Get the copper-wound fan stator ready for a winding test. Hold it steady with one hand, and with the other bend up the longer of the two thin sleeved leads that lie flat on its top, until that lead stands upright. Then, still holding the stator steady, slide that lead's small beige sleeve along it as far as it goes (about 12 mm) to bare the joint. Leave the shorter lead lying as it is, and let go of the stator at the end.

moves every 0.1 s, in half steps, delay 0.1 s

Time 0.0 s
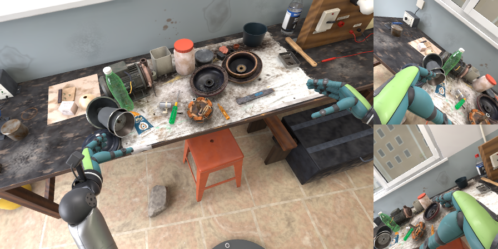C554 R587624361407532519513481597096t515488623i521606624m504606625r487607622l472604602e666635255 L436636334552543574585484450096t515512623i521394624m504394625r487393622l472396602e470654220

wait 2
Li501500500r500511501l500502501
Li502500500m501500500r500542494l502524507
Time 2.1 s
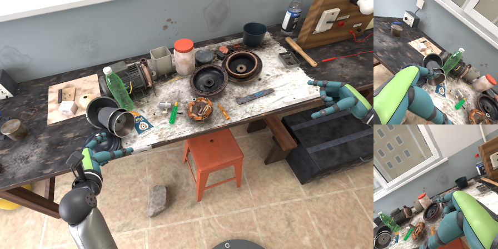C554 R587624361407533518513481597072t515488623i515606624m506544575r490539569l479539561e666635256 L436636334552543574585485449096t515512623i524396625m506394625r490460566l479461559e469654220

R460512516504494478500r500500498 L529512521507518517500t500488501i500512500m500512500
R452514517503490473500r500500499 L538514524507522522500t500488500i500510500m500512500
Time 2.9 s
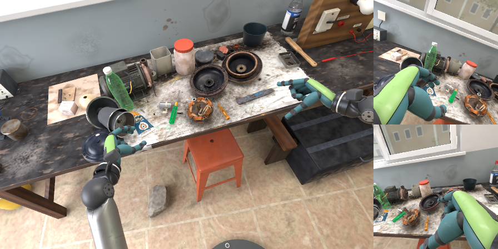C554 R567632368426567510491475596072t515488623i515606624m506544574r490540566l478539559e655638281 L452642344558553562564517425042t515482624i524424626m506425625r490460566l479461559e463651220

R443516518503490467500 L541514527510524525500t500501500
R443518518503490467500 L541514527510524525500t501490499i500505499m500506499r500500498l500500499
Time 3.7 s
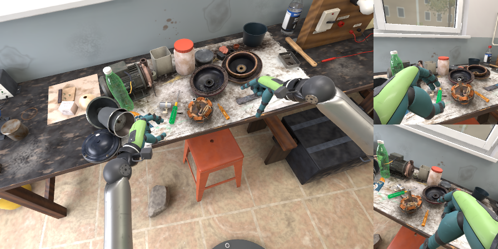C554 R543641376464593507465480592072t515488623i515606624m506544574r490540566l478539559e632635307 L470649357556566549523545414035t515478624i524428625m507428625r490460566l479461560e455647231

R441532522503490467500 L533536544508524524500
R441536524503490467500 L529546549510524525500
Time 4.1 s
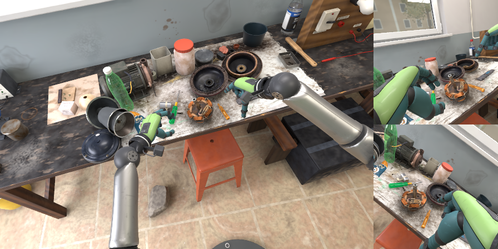C554 R530649381487599507454487588072t515488623i515606624m506544574r490540566l478539559e616631315 L477659367552573544498553415036t515479624i524428625m506427626r490460566l479461560e457646244

R443546524504490470500 L524560559509524522500
R445544523504490472500 L522560559509522522500
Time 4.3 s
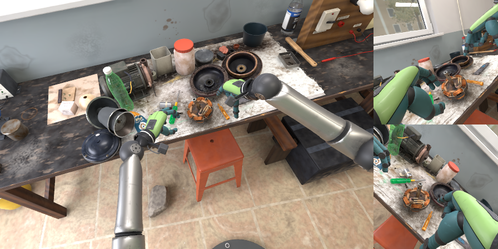C554 R524654383498600509450492586072t515488623i515606624m506544574r490540566l478539559e608629318 L479665373549576542486554417036t515479624i524428625m506427626r490460566l479461560e460644253

R452538517504492476500 L520554552508520520500
R459532515503494480500 L517544542507516517500
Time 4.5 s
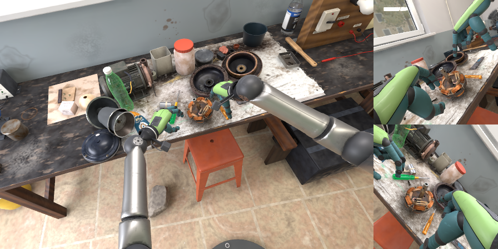C554 R519659386509599510446496584072t515488623i515606624m506544574r490540566l478539559e600626320 L481672380547579540475556421036t515479624i524428625m506427626r490460566l479461560e463642261

R475520510503496486500 L510528527504510512500
R488508504 L504512512502504507500
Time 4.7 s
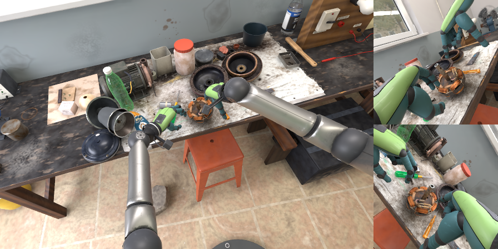C554 R515662387516598511444499583072t515488623i515606624m506544574r490540566l478539559e595625321 L483676384545580540468556424036t515479624i524428625m506427626r490460566l479461560e465641266

hold
hold
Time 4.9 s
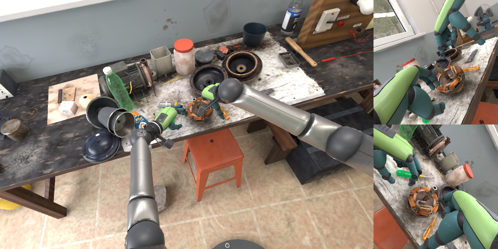C554 R515663388517598512444499583072t515488623i515606624m506544574r490540566l478539559e594625321 L483677384544581539466555424036t515479624i524428625m506427626r490460566l479461560e465640267

hold
L502500501
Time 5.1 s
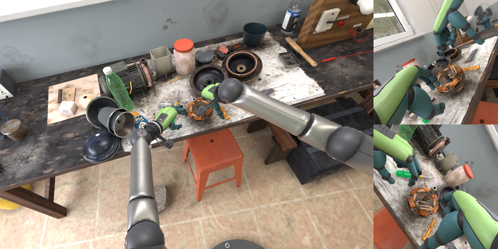C554 R515663388517598512444499583072t515488623i515606624m506544574r490540566l478539559e595625321 L483677384543581539466555424036t515479624i524428625m506427626r490460566l479461560e465640267

R502504501 L513502507
R502508501 L524504517
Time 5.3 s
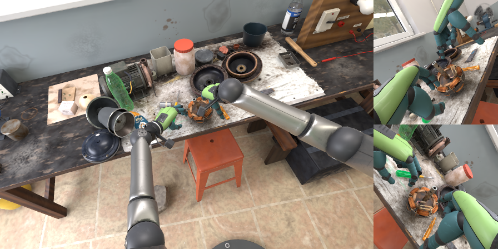C554 R515663388516598512444499583072t515488623i515606624m506544574r490540566l478539559e595625321 L484677385543581539466555424036t515479624i524428625m506427626r490460566l479461560e466640267

R502510501 L536504525502500501500
R502508501 L539506527
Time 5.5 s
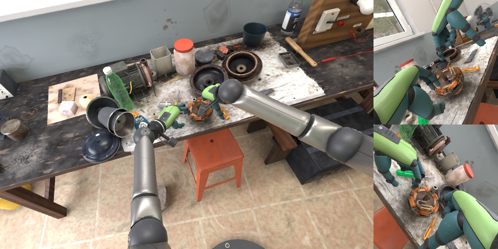C554 R515664388517598512444499583072t515488623i515606624m506544574r490540566l478539559e595625320 L488677388543581540466556424036t515479624i524428625m506427626r490460566l479461560e468640270

R503508499499498502500 L537512522
R503508499 L527516518
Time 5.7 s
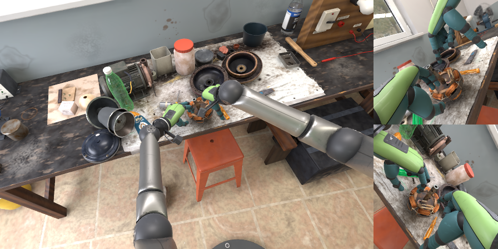C554 R515665388516598512443499582072t515488623i515606624m506544574r490540566l478539559e595625320 L492679390543581540466556424036t515479624i524428625m506427626r490460566l479461560e471639273

R502508501 L519520513
R502508501 L510520508
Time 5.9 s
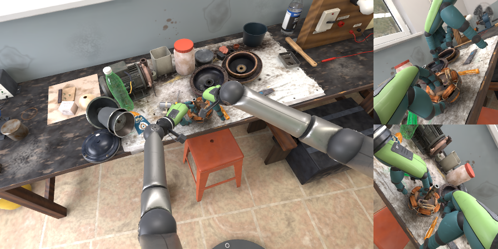C554 R515666388516598512443499582072t515488623i515606624m506544574r490540566l478539559e596626320 L494681392543581540466556424036t515479624i524428625m506427626r490460566l479461560e473638275

R502508501 L507516505
R500506500 L506514502
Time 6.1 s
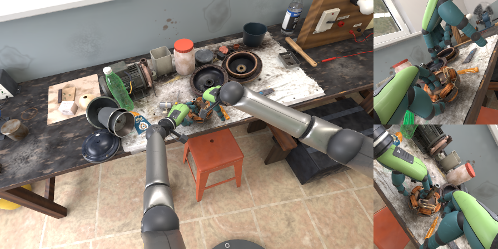C554 R515666388516598512443499582072t515488623i515606624m506544574r490540566l478539559e596626320 L495683392543581540466556424036t515479624i524428625m506427626r490460566l479461560e475638276

R500504500
hold
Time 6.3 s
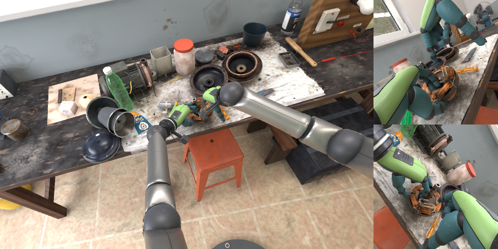C554 R515667388516598512443499582072t515488623i515606624m506544574r490540566l478539559e596626320 L495684393543581540466556424036t515479624i524428625m506427626r490460566l479461560e475638276

hold
L501502498
Lt500498500i500502500m500503499
